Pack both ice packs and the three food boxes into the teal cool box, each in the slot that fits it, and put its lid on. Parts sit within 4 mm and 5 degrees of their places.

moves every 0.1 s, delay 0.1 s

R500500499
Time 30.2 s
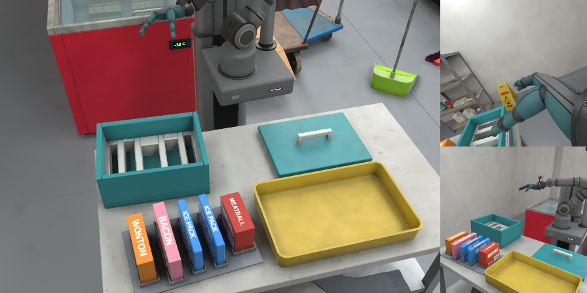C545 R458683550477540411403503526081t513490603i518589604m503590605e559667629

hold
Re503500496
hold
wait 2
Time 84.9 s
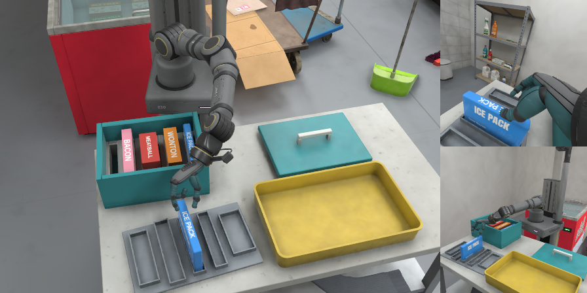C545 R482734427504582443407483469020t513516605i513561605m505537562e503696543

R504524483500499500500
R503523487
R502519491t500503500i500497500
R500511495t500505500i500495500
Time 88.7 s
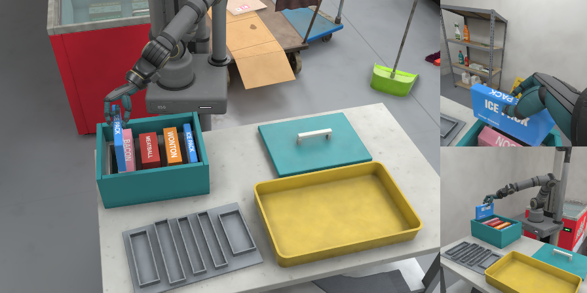C545 R431708479498578437403483482010t512523605i513553605m506538553e496660581

R479499514499502500500
R488499508
hold
hold
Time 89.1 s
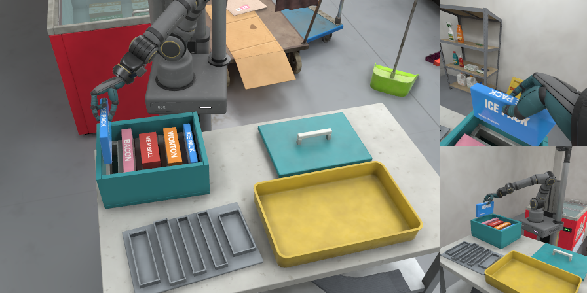C545 R424708484497577437403483484010t512523605i513553605m506538553e494658582

hold
hold
hold
hold
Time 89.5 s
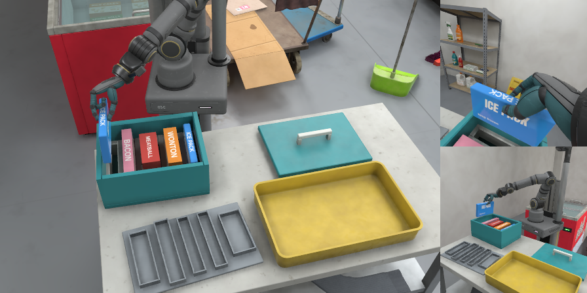C545 R424708484497577437403483484010t512523605i513553605m506538553e494659582

R500499499t503514496
hold
hold
hold
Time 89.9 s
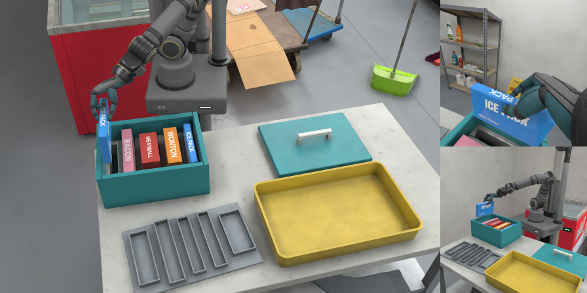C545 R424708484497577437403483484010t513523605i513553605m506538553e494659582

R499508500499500499500
R498518500499499498500
R498531501498499497500
R498538501498499497500
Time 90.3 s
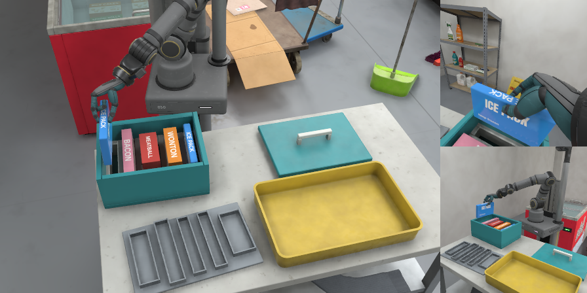C545 R424711484498577436403483484010t513523605i513553605m506538553e494659581

R498535501
R499528500
R499519500
R500514500
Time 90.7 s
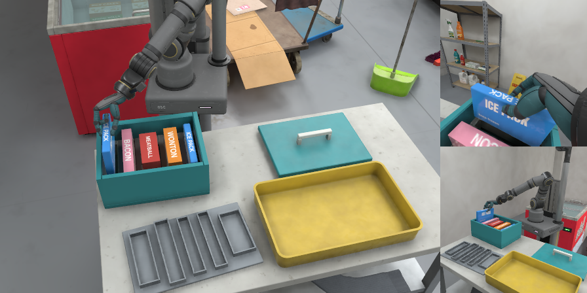C545 R424723484500576435403485483010t513523605i513553605m506538553e493659576

R499511500
R499510500
R499509501
R499508503
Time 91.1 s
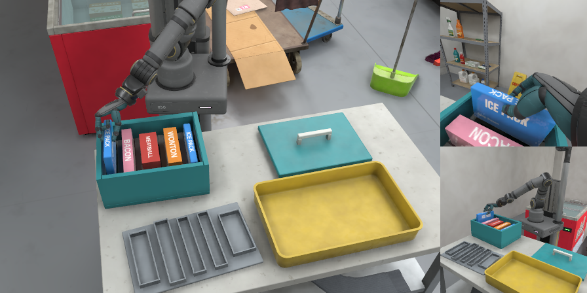C545 R424729484500576435403485483010t513523605i513553605m506538553e493661572

R499508503
R499509503501500500500
R499509500503500500500
R500509498503500500500
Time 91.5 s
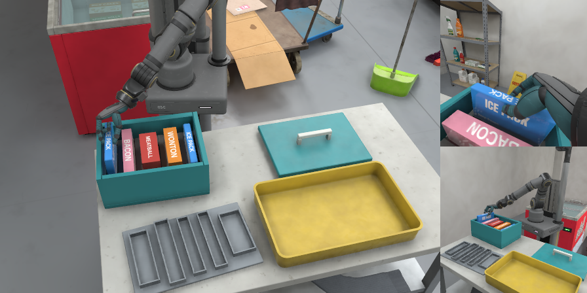C545 R423733485500576435403486483010t513523605i513553605m506538553e493661570

hold
R500502499501500500500
hold
hold
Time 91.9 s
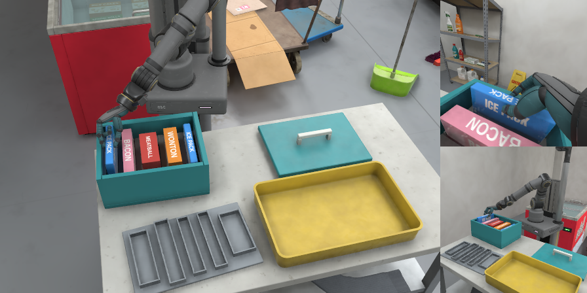C545 R424735484500578437403486483010t513523605i513553605m506538553e493662569

R500502499501500502500
R502505498502500504500
R503508497503500505500
R503509497502501504500
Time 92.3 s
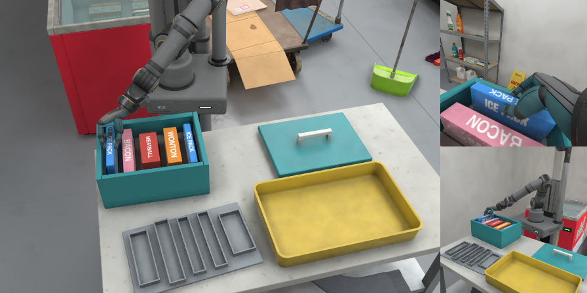C545 R424736484497579439403483482010t513523605i513553605m506538553e496665567

R501510498
R500510499501500501500t503511497i501491497
R500507500t501504499i500497499
R500503500t500499500i500501500
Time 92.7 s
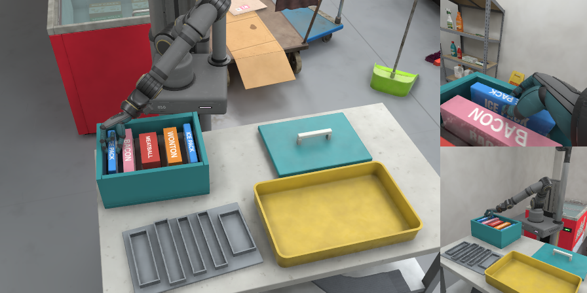C545 R425740483495580440404481482010t513523605i513553605m506538553e499668565

Rt500499500
R500500500t500498500i500502500
Rt500498500i500503500
Rt500497500i500504500
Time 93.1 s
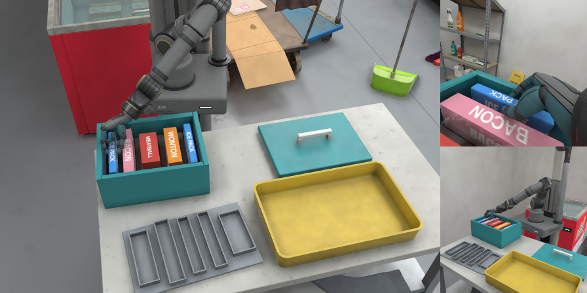C545 R425740483495580440404481482012t513522605i513555605m506538553e499668565

Rt500496500
Rt500496500i501505500
Rt500495500
Rt499495500i500505500
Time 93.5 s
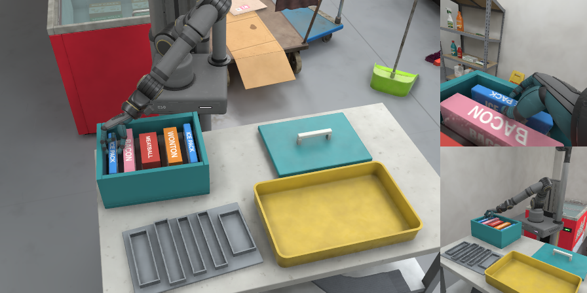C545 R425740483495580440403481482014t514521604i514556605m506538553e499668565

Ri500506500
Rt498495500
Ri500506500
Rt498494501
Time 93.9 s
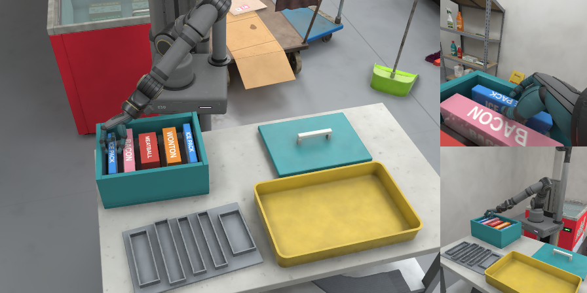C545 R425740483495580440403481482015t514520604i514557605m506538553e499668565

Ri499506501
hold
hold
Rt498494500i499506501
R499501500500500500500
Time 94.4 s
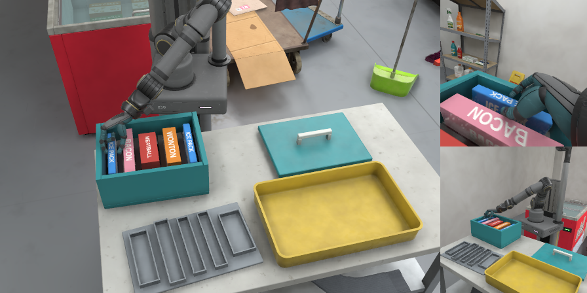C545 R425740483495580440404481482016t513520604i514557605m506538553e499668565

Rt498493500i499507501
hold
hold
hold
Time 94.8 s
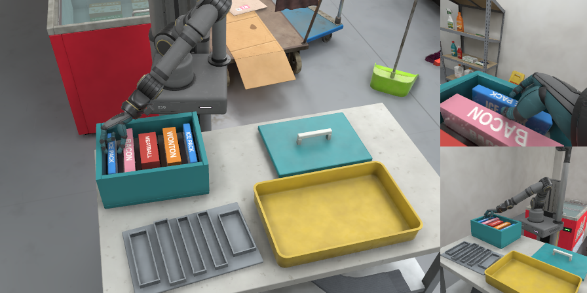C545 R425740483495580440404480482016t513519604i513558606m506538553e499668565

hold
Rt498493501
Ri499507500
Rt498492501
hold
Rt498493500
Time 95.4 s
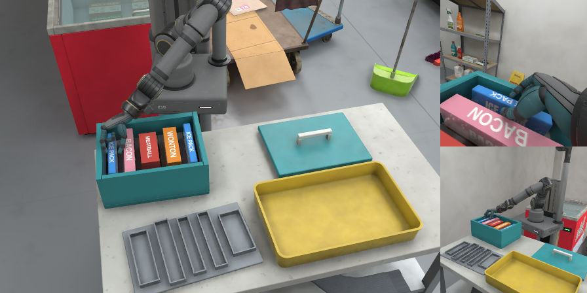C545 R425740483495580440404480482017t513518605i513557605m506538553e499668565

Ri499509501
hold
hold
hold
Ri499509500
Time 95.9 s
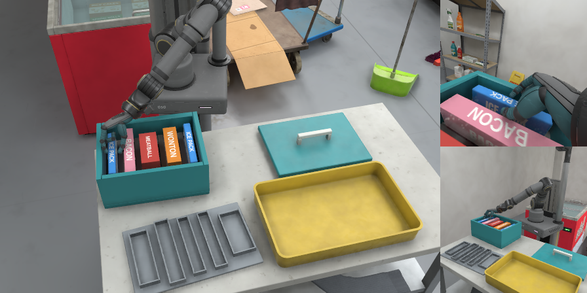C545 R425740483495580440404480482017t513519605i513557605m506538553e499668565

hold
R498500499
R498495499
R498488500i499510501
R498479500
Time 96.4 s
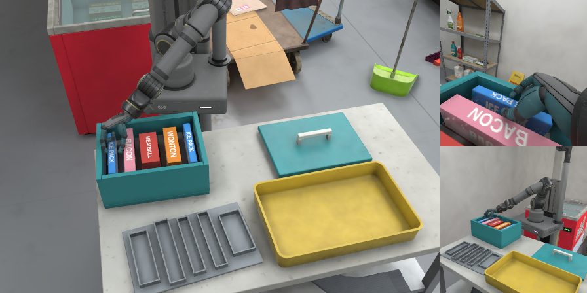C545 R425739483495580440404480482019t512517605i513559605m506538553e499668565

R499470500t500499500
R499467500t501503500i500499500
R500468500t502506500i501494500m500499504
R499475499t501506500i500493500m500500505
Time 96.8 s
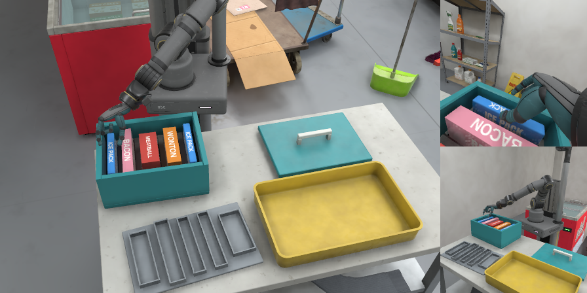C545 R425730484495580440404481482026t511513605i512566606m506538553e498664571

R499482499m500500505
R499490500m500500505
Rm500499502
Rm500500502
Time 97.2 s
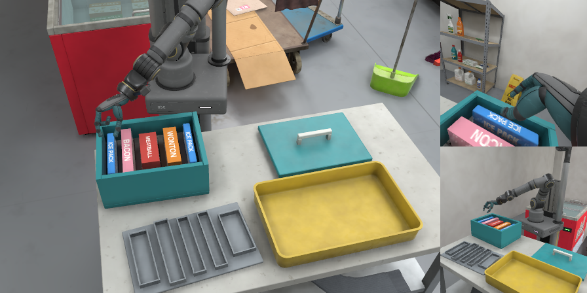C545 R425722484495580440404481482017t513519605i512559606m506537559e497662575

Rm500500502
hold
Rm500499502
Rt500497500i500505500m499500504
Rt500488501i500514501m499501517
Rt500478500i503523500m498519535
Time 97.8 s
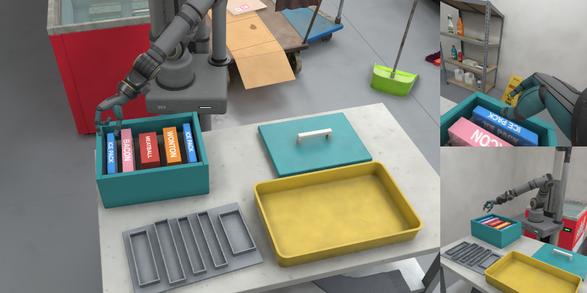C545 R425722484495580440404481482019t512518605i512562606m505536564e497662575

Rt500475499i503521499m498546538
Rt500481497i502516497m498545525
Rt500489498i503508498m500535508
Rm501517500
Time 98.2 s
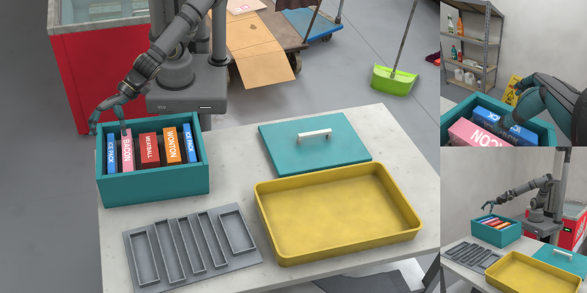C545 R425722484495580440404481482077t513492604i515586605m503578606e497662575

hold
hold
R508501501500497499500t500503501i501497501m500497500
R517501503500494499500t500508501i500491500m500491500
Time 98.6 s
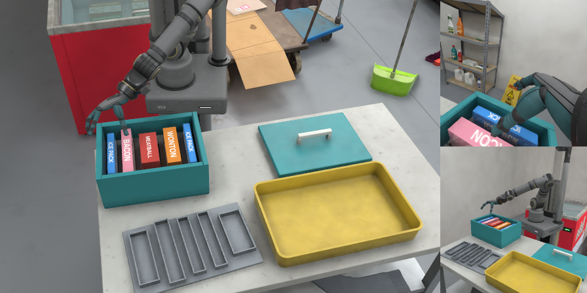C545 R426722484496580440404481481081t512490603i517587605m504589605e497662576

R531502506500490498500t500511501i500489500m500488500
R541503509501487498500t500512500i500490499m500488500
R551504511501483497500t500512500i500490500m500488500
R557505512501481496500t500512500i500487500m500488500
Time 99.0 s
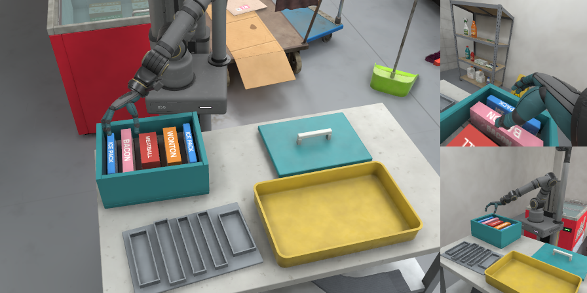C545 R437723486504580440406483470061t513502604i517575605m504576605e497660583

R560505512501480496500t500514500i500488500m500488500
R560505512501480496500t500503500i500499500m500499500
R560505512501479496500t501507500i500498500m500499500
R560505512501479495500t500502500i500497500m500496500
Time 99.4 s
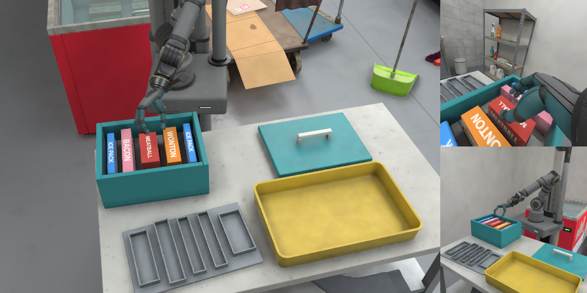C545 R460725491522580444416487448040t512513605i517565605m504566605e493657597

R561505512501479495500t500504500m500495500
R560505511501479495500t499500500i500499500m500498500
R559504511501478496500t500506499i500496499m500499499
R557504510501477496500t500502500i500499500m500498500
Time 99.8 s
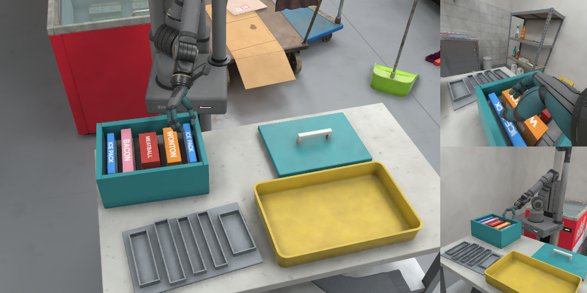C545 R485727496542579455434492425032t512517604i517561605m504562605e482654606

R554503510501477496500t501503500i500498500m500499500
R552503509501478495500t501507499i500495500m500497500
R550502508501478495500t500499500i500501500m500499500
R548501507501478495500
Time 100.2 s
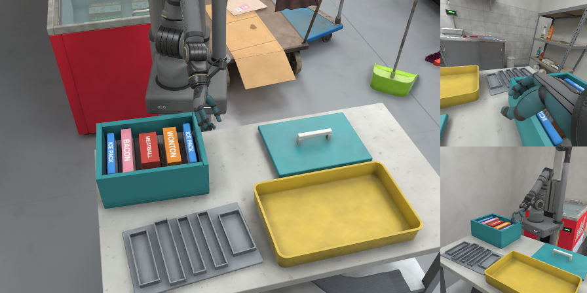C545 R502727500555577468454495411024t513522604i517557605m504560605e473652604

R546501507501478495500e477495472
R544501507501478496500e485497472
R544502507501477496500
R545503508501477496500
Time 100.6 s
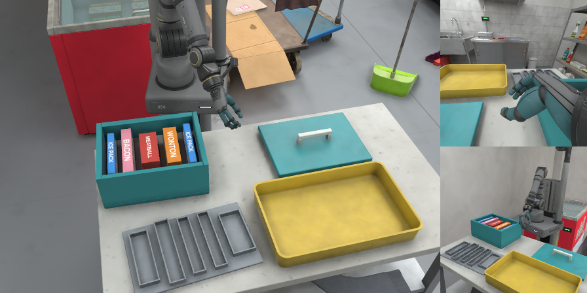C545 R521728503567573488483498401030t513518604i517561605m504560605e464650592

R549506509501478496500
R553508510501479496500
R557512511501481496500
R559516511501484496500
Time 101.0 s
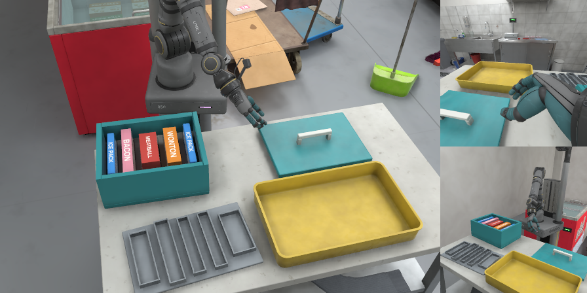C545 R538730506570571505507500400030t513518604i517561605m504560605e467650584

R559519512500489497500
R558521512500492498500
R552521511
R544520509500497499500
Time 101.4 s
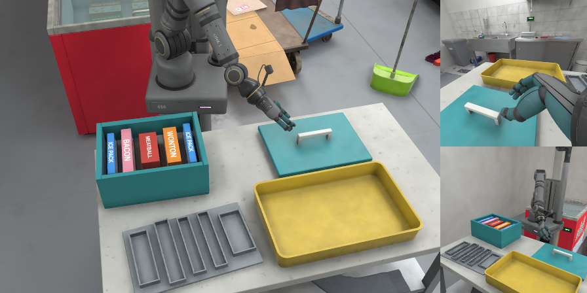C545 R560737511571569515521500402030t513518604i517561605m504560605e478654573

R533516507
R522511504
R511506502
R504502501
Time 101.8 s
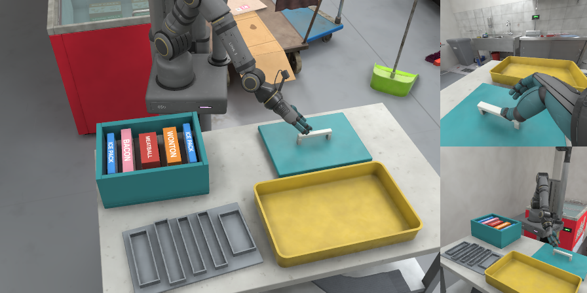C545 R571743514571568517523500403030t513518604i517561605m504560605e487659569

hold
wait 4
R498499499
hold
hold
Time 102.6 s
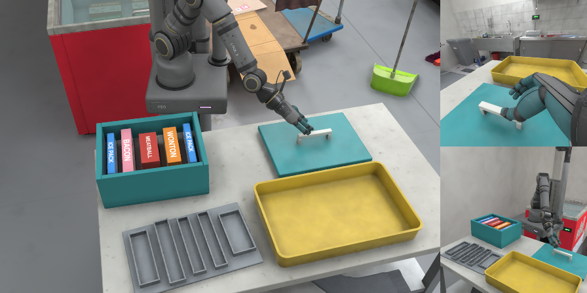C545 R572743514571568516523500403030t513518604i517561605m504560605e488659569

hold
R504505501t500501500i500498500m500499500
R510512503t500504500
R514520505t500501500
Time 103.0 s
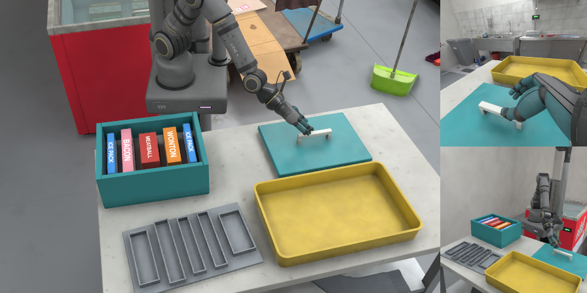C545 R573744514571568516523500403029t513519604i517560605m504560605e489659569

R515523505t500504500i500498500m500499500
R512522504t500499500i501500500m499500500e522513500
R509518503t500502500i500498500m500498500
R504512501t500504500i500496500m500496500
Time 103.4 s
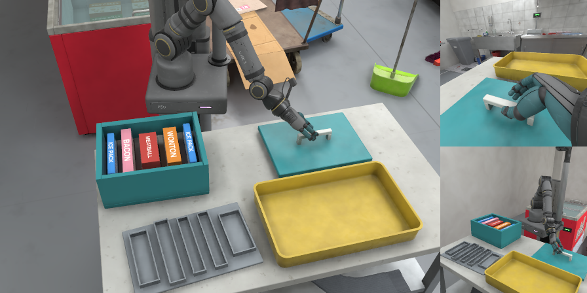C545 R578752516571568517523500403025t513521604i518558605m503559605e496664568

R501506500m500496500
Rt500504500i500495500m500496500
Rt500504500i500495500m500496500
Ri500495500m500496500
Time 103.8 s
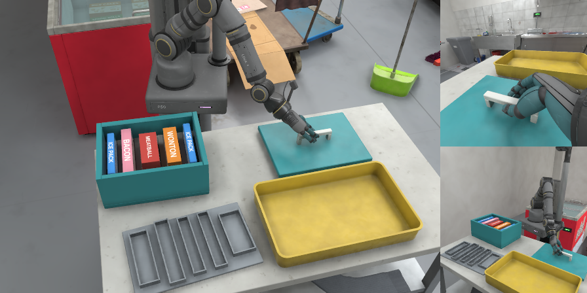C545 R579754516571568516523500403015t513526604i518553605m504554605e499666568

Rt500504500i500500499m500495500
Rt500502499i500498499m500500499
Rt500508497i500495498m500499499
Rt501512496i500491498m500497499
R499498499t501513496m500496499
R499490499
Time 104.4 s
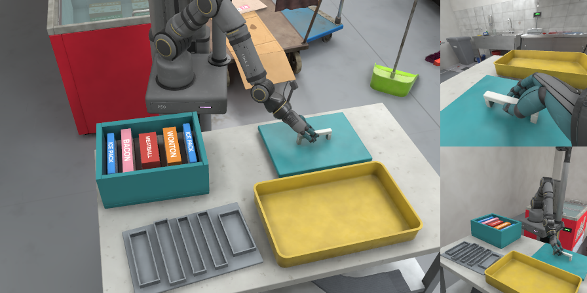C545 R579754516571568516523500403012t513527604i518551605m503552605e499666568

R499480499i499491497m500496498
R498464499500500500500
R496450497
R492441493
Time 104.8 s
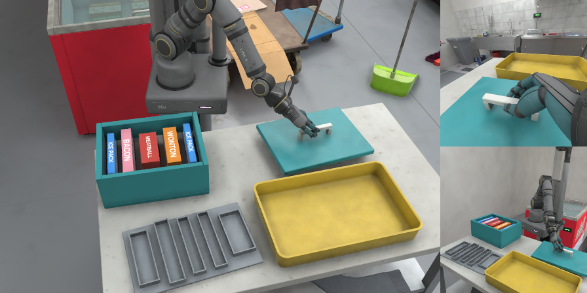C545 R579744516571568517523500403012t511528604i518551605m503553605e493661570

R488439489
R484449486
R482462484500500500500
R482472483
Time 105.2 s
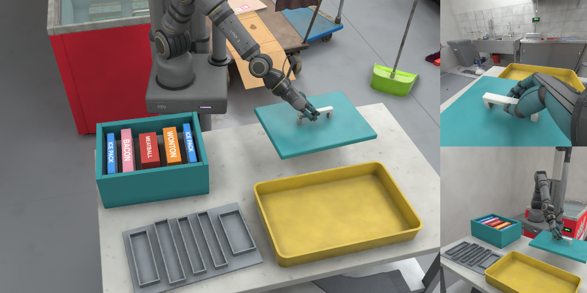C545 R575727512571569517523500403012t512527604i518551605m503552605e482656570

R480474481t504513496
R474475475
R466476468500501499500
R458480461
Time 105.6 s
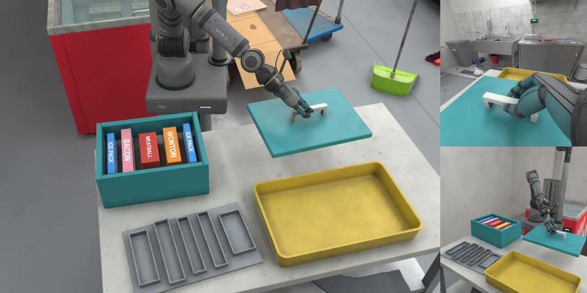C545 R565718503571569516522501402012t512527604i518551605m503552605e463658560

R453486457
R450492455
R449495455
R447497458
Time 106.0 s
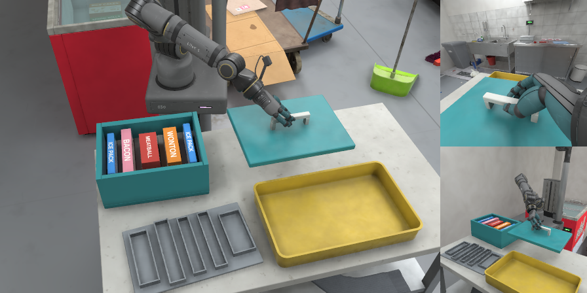C545 R548715487571569516521500402012t512527604i518551605m503552605e445669549

R445498462500501500500
R441499468e460533495
R439499474e461532501
R436499481500501499500e460530508
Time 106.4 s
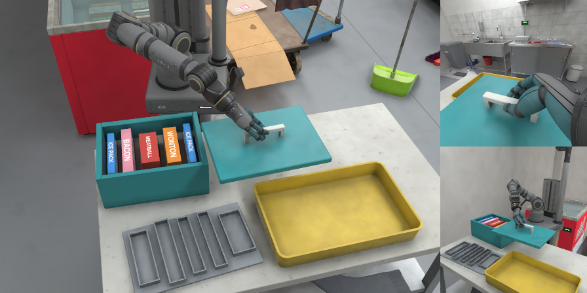C545 R530715476571569515521500402012t512527604i518551605m503552605e434678547

R434498488e462526514
R434498496e463523520
R434498503e465521525
R434499509e467520530
